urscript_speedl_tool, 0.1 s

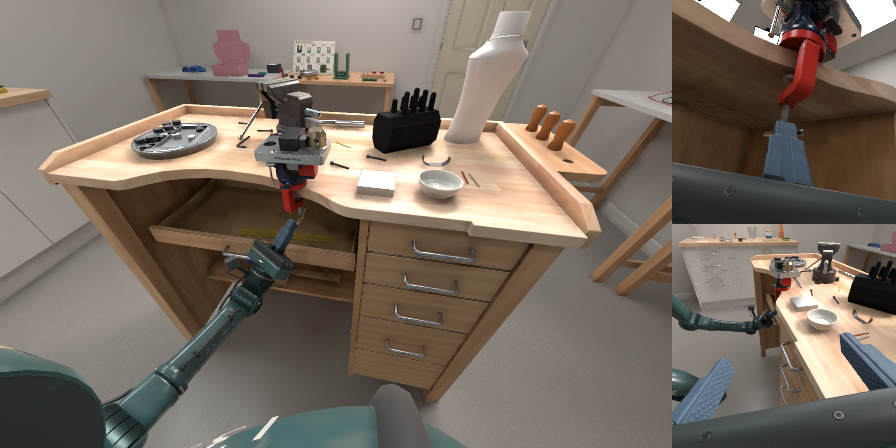R 389 133 212, -85 27 46, 40 -24 88, 110. L -107 373 455, 51 -65 57, 74 -1 -67, 0. Base. Head 12 39. Camera 537, 0 63 78, 100 0 0

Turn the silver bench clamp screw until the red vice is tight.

speedl(in_tool([0.000, 0.000, 0.000, 0.00, 0.00, 0.00]), a=5) # right
rq_move(0) # right
speedl(in_tool([-0.032, 0.061, 0.036, 0.00, 0.00, 0.00]), a=5) # left
rq_move(255) # left
set_base([0.000, 0.000, 0.00])
set_head([0.00, 0.00])
